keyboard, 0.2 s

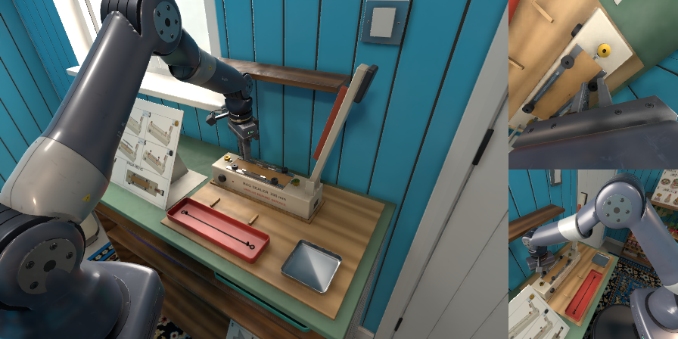R -56 492 762, 3 100 4, -47 -3 88, 18. Base. Camera 600, -3 59 81, 100 6 0

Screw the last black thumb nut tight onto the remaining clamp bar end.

> f3 x2
